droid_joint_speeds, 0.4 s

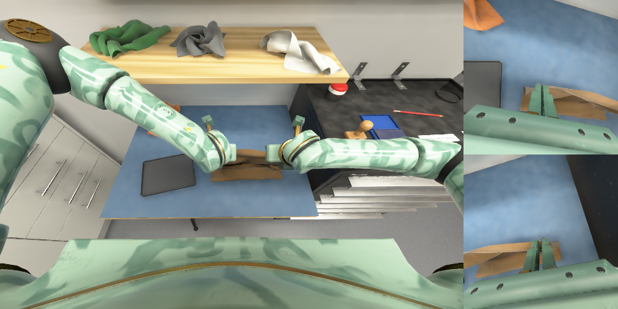R joints 66 45 -88 134 64 -107 122, 412 -153 929, 52 2 -85, 1 -100 -1, 7. L joints 103 12 -124 122 73 -87 149, 413 42 928, 52 -1 -86, -1 -100 1, 2. Torso joints 358. Base. Head 0 58. Camera 128 0 1380, 53 0 -85, 0 -100 0

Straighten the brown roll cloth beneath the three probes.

[-0.10, 0.01, -0.15, 0.21, -0.23, -0.20, 0.27, 0.94, -0.22, -0.02, 0.08, 0.18, -0.02, -0.50, 0.34, 0.95, 0.005, 0.000, 0.000, 0.000, 0.00, 0.00]
